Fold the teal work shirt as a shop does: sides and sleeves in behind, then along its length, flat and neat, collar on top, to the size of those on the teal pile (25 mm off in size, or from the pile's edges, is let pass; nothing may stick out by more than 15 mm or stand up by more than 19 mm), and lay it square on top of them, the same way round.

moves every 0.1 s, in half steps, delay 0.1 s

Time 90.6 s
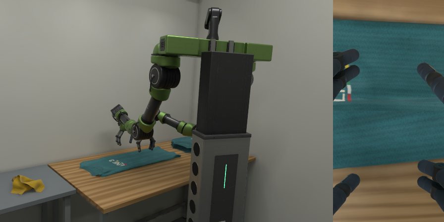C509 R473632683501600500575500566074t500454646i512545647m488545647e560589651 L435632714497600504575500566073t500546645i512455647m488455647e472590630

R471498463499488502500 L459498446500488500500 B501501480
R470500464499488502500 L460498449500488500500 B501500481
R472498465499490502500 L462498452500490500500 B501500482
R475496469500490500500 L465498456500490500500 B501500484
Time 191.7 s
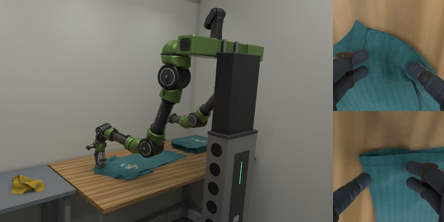C509 R490650774500600500583500445044t500469646i512530647m488530647e556581695 L406651651500600500443500582050t500534645i512467647m488467647e487599587

R500530500 L500526500
R500524500 L501520498
R501518498 L501516498
R501514498 L501510498
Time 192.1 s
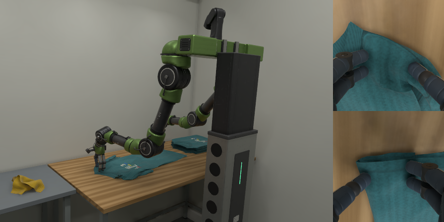C509 R490654774500600500583500445044t500469646i512530647m488530647e555579696 L406655651500600500443500582050t500534645i512467647m488467647e487599587

hold
L503506499
hold
hold
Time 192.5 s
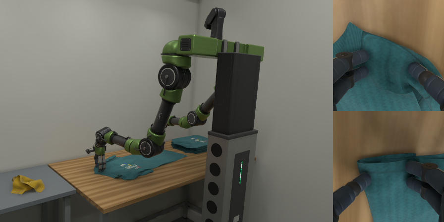C509 R490655774500600500583500444044t500469645i512530647m488530647e555579697 L406655651500600500443500582050t500534645i512467646m488467646e487599588

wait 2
Rm500499500
hold
Ri500501500
hold
Rt500503500i500498500m500497500 Lt500498500i500502500m500503500
R503504497t500505500i500495500m500495500 L503506497t500495500i500505500m500505500
R506504496 L504506495
R507504494t500505500i500495500m500495500 L505506494t500495500m500505500
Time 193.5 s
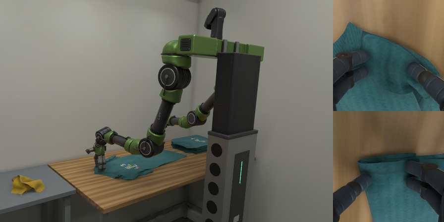C509 R490655774500600500583500445039t500472645i512528646m488528646e555579697 L406655651500600500443500582046t500532645i512468646m488468646e487599588

R507504494t500505500i500495500m500495500 L506506492t500495500i500504500m500505500
R508504493t500505500i500495500m500495500 L506506492t500495500i500504500
R510504493t500505500m500495500 L506506492t500495500i500504500m500504500
R510504493t500505500i500496500m500495500 L506506492t500495500i500504500m500504500
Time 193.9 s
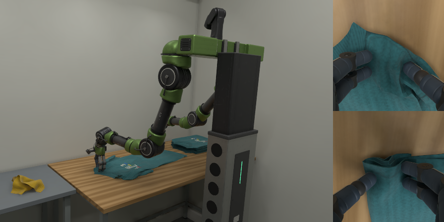C509 R491655774500600500583500445029t500477645i512523646m488524646e556580696 L407655650500600500443500582036t500526645i512472646m488472646e488599587

R510504493t500505500i500496500m500496500 L507506490t500495500m500504500
Rt500505500i500496500m500496500 L507504490t500495500i500504501m500504501
R510504493t500505500i500496500m500496500 L507504490t500495500m500504501
R510504493t500505500i500496500m500496500 L507504490t500495500i500503501m500504501
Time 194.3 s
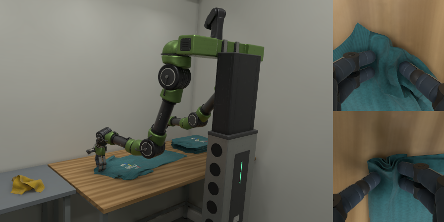C509 R492655773500600500583500445020t500482645i512519646m488519646e557581695 L407655649500600500443500582027t500521645i512477646m488477646e489600586

R510504493t500505500i500496500m500496500 L507506490t500495500i500504500m500504500
R510504493t500505500i500496501m500496501 L507506490t500495500i500504500m500505500
R510504493t500506500i500496501m500496501 L507506490t500495500i500504500m500504500
R510504493t500506499i500496500m500495500 L507506490t500495500i500504501m500504501
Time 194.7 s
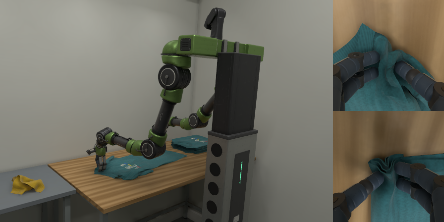C509 R493655772500600500583500445012t500486646i512515647m488515647e558582694 L408655648500600500443500582016t500516646i512482646m488482646e490600585

R510504493t500504500i500495500m500494500 L506504492t500495500i500503501m500504501
Rt500501499i500494500m500494500 L506504492t500495500i500503501m500504501
R507504494m500494500 L507506490t500494499i500504500m500504500
Ri500493499m500493499 L506506492t500494500i500504500m500505500
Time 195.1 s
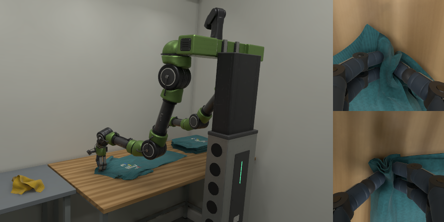C509 R494655772500600500583500445008t500486647i512512647m488512647e558583693 L409655647500600500443500582007t500511646i512486646m488487647e491600585

Ri500493499m500493499 Lt500494500i500504500m500505500
R503506497i500493499m500493499 Lt500497499i500504500m500505500
Rt500505498i500496498m500496498 Lt500499499i500505500m500505500
Rt500518492i500487494m500487494 Li500505500m500501500
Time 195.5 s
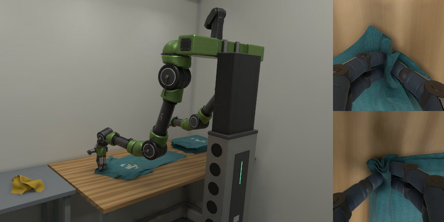C509 R494655771500600500583500445007t500484647i512509648m488508648e559583693 L409655647500600501443499582002t500509647i512489647m488489647e491600584

Rt500529484i500478488m500478488 Lt500499499i500506500
Rt500534480i500474486m500474486 Li500506499
Rt500532481m500475486 Lt500488495i500507497m500508497
Lt500477488i500515492m500518492
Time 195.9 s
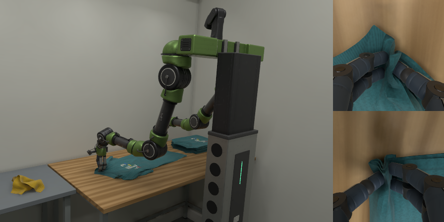C509 R494655771500600500583500445002t500487645i512507646m488507646e559583693 L409655647500600500443500582001t500510646i512492647m488490647e491600584

Lt500468479i500523486m500526486
Lt500468478i500524486
Lt500468479i500524487
hold
Lt500469480
hold
R503502499
R503498497 L503500497
R503494497 L503494497
R504488495 L504488495
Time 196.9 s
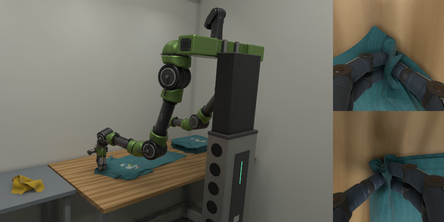C509 R494655771500600500583500445002t500487645i512507646m488507646e559584692 L409655647500600500443500582000t500509645i512492646m488491646e491600584

R507480494 L504478495
R508472493 L505470494
R509464491 L503462493
R509458489500502500500 L503456493
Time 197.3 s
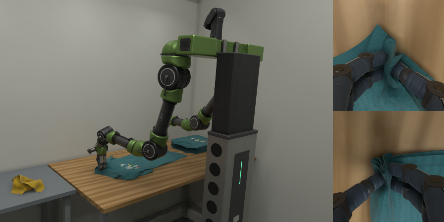C509 R495651771500600500583500445002t500487645i512507646m488507646e560585691 L410652646500600500443500582000t500509645i512492646m488491646e492601584

R510454487 L503450493
R514448484 L504446491
R515444482500502500500 L507442490
R519440478 L508440486
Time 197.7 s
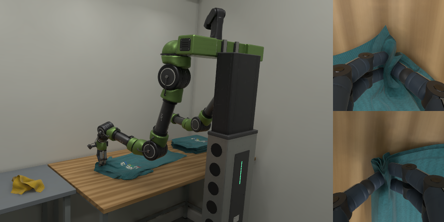C509 R496644768500600500583500444002t500487645i512507646m488507646e562588688 L410644645500600500443500582000t500509645i512492646m488491646e492601583

R522438477501502503500 L509438484502502501500
R525436474501502503500 L510438483
R528438471501504503500 L510438483501502503500
R529438469 L510438483501500503500
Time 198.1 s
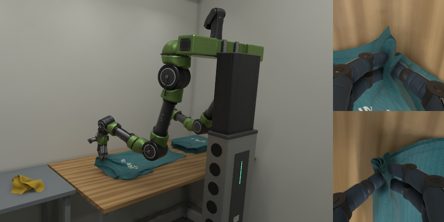C509 R500635765499600501582502443002t500487645i512507646m488507646e565590684 L411635643499600501444499583000t500509645i512492646m488491646e493601583

R531440466501502503500 L511440481502500501500
R533440467501502503500 L512440479504500502500
R534442463501502503500 L512442479
R537442462501502503500 L514442480
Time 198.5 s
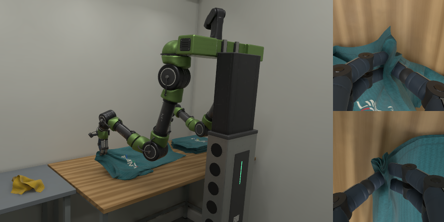C509 R505624759497600502581503442002t500487645i512507646m488507646e568593680 L413624639498600503444497583000t500509645i512492646m488491646e493601582

R538444460501502503500 L514442480502502501500
R538444460502502501500 L514444478504502502500
R539446458502502501500 L514446478
R539446458502504501500 L515448476
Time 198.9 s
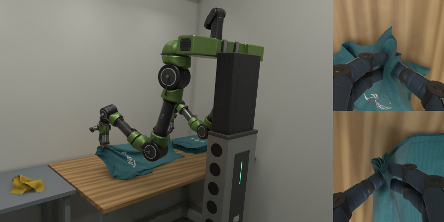C509 R510617754496600503581505441002t500487645i512507646m488507646e571596676 L415617637497600504445495583000t500509645i512492646m488491646e493601582

R540450456501504503500 L515448476502500501500
R540450456 L516450474503500503500
R542452455501502503500 L518452475
R542454455501502503500 L518454475
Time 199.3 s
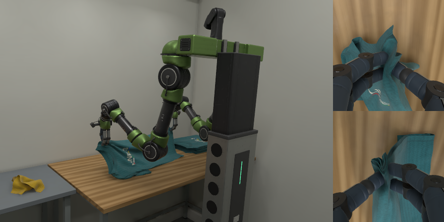C509 R515609747495600504579506440002t500487645i512506646m488507646e574598672 L417609633496600505445493583000t500509645i512492646m488491646e493601581

R543456454503504503500 L518454475504502502500
R543458454 L519456473
R543458454503504503500 L520458472504502502500
R544460452 L522460471
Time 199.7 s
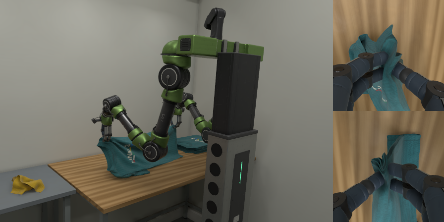C509 R523602740493600506578509438002t500487645i512506646m488507646e578600668 L420602629495600507446491583000t500509645i512492646m488491646e493601580

R545460450501504503500 L522460471504500502500
R546462448501504503500 L525460470504500502500
R548464447503504503500 L525462470504502502500
R548466447503504503500 L525466470504502502500
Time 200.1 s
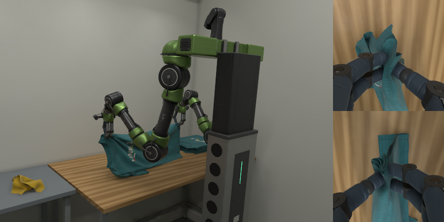C509 R528597733492599507577511437002t500487645i512506646m488507646e581601664 L423597625494599509446490583000t500509645i512492646m488491646e493601579

R546468448 L523468469
R541470453501504503500 L524472471503500503500
R540476456 L521474474
R535478461502504501500 L519480478502500501500
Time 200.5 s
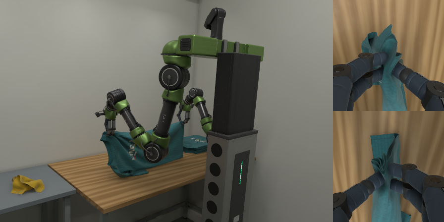C509 R535592725490599508575513436002t500487645i512506646m488507646e584602659 L426592621493599510446487583000t500509645i512492646m488491646e494602578

R531482466 L518482480502502501500
R527484470502502501500 L515484482
R522488477 L512488483502500501500
R517492481 L509490489
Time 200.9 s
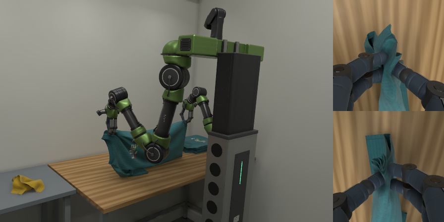C509 R539590721490599509575514435002t500487645i512506646m488507646e587603656 L428590618493599511447487584000t500509645i512492646m488491646e495602577

R513494486 L508492493
R508496493500502500500
hold
hold
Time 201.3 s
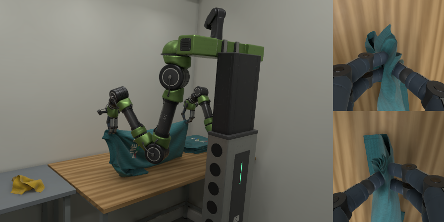C509 R540589719490599509574514434002t500487645i512506646m488507646e587603655 L429589617493599512447486583000t500509645i512492646m488491646e495602577

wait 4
L502500496
hold
hold
L501498498
hold
hold
L501498498 B499500500
B493500500
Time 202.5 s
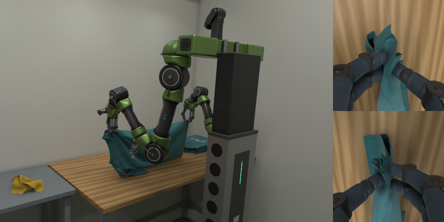C509 R540589719490599509574514434002t500487645i512506646m488507646e587603655 L429589617493599512447486583000t500509645i512492646m488491646e495602577

R503498497 B483500500
B473500500
B464500500
B455500500
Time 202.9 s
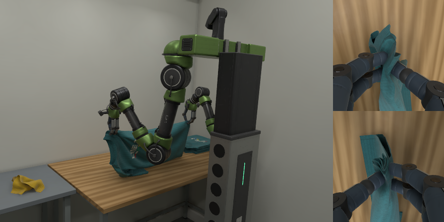C509 R547589712490599509574514434002t500487645i512506646m488507646e594603647 L435589610493599511447486583000t500509645i512492646m488491646e502602569

B447500500
B441500500
B436500500
B433500500
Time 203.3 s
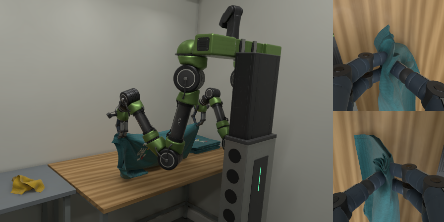C509 R561589696490599509574514434002t500487645i512506646m488507646e610603629 L450589594493599512447486583000t500509645i512492646m488491646e518602551

B430500500
B429500500
B429499500
B431499500
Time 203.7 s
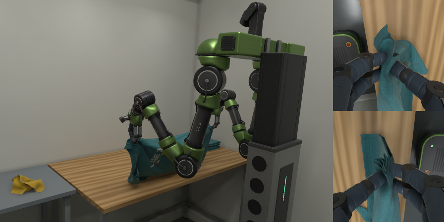C509 R581589674490599509574514434002t500487645i512506646m488507646e631603608 L470589572493599512447486583000t500509645i512492646m488491646e538602530

B435500500
B440500500
B446500500
B452500500
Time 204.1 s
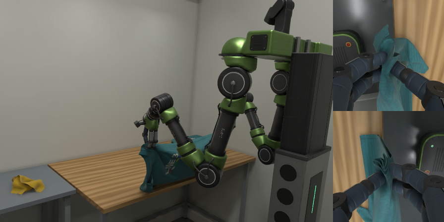C509 R600589654490599509574514434002t500487645i512506646m488507646e648603589 L488589553493599512447486583000t500509645i512492646m488491646e556602511

B461500500
B470500500
B479500500
B489500500
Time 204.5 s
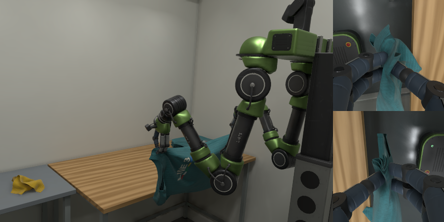C509 R610589643490599510574514434002t500487645i512506646m488507646e657603579 L499589541492599512447486583000t500509645i512492646m488491646e565602501

hold
hold
hold
hold
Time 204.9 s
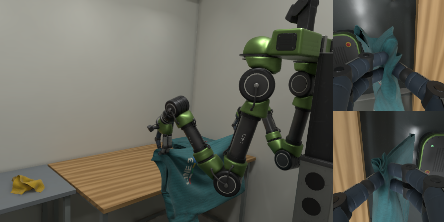C509 R611589642490599509574514434002t500487645i512506646m488507646e658603578 L499589540493599512447486583000t500509645i512492646m488491646e566602500

hold
hold
hold
hold
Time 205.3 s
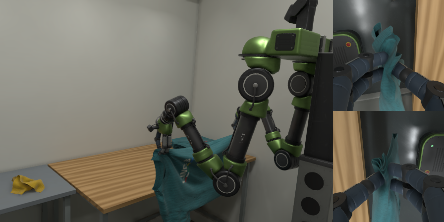C509 R611589642490599509574514434002t500487645i512506646m488507646e658603578 L500589540493599512447486583000t500509645i512492646m488491646e566602500

hold
hold
hold
R503498497
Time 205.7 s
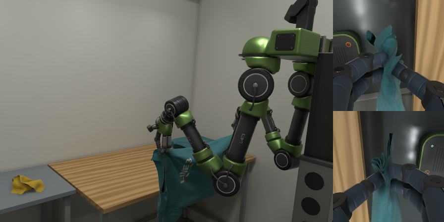C509 R611589642490599509574514434002t500487645i512506646m488507646e658603578 L499589540493599512447486583000t500509645i512492646m488491646e566602500

hold
hold
hold
hold
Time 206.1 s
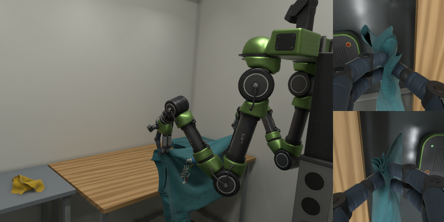C509 R611589642490599509574514434002t500487645i512506646m488507646e658603578 L500589540493599512447486583000t500509645i512492646m488491646e566602500

hold
hold
hold
hold
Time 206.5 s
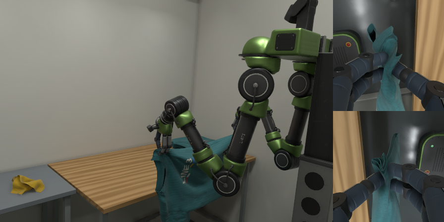C509 R611589642490599509574514434002t500487645i512506646m488507646e658603578 L500589540493599512447486583000t500509645i512492646m488491646e566602500

hold
hold
hold
hold
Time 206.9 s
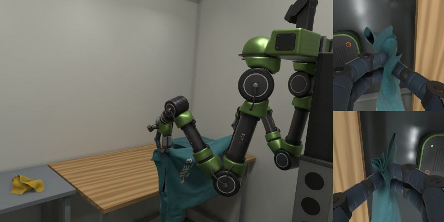C509 R611589642490599509574514434002t500487645i512506646m488507646e658603578 L500589540493599512447486583000t500509645i512492646m488491646e566602500

hold
hold
hold
hold
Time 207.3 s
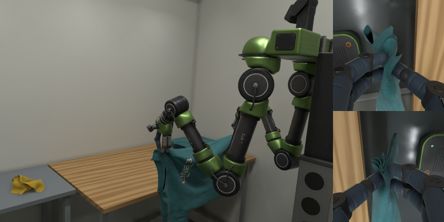C509 R611589642490599509574514434002t500487645i512506646m488507646e658603578 L500589540493599512447486583000t500509645i512492646m488491646e566602500

hold
hold
hold
hold
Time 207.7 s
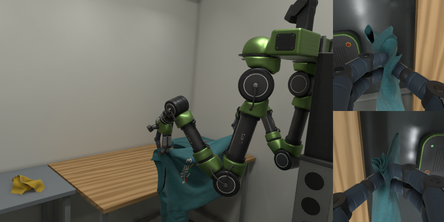C509 R611589642490599509574514434002t500487645i512506646m488507646e658603578 L500589540493599512447486583000t500509645i512492646m488491646e566602500

hold
hold
hold
hold
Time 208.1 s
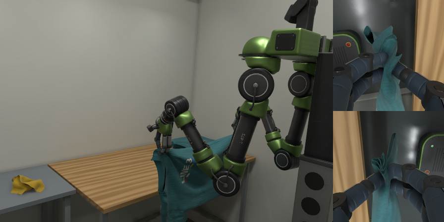C509 R611589642490599509574514434002t500487645i512506646m488507646e658603578 L500589540493599512447486583000t500509645i512492646m488491646e566602500

hold
hold
hold
hold
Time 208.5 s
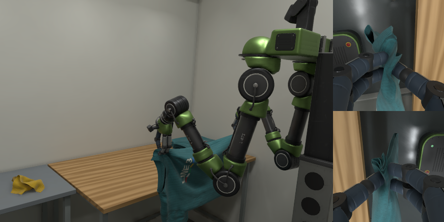C509 R611589642490599509574514434002t500487645i512506646m488507646e658603578 L500589540493599512447486583000t500509645i512492646m488491646e566602500

hold
hold
hold
B504500500
B512500500
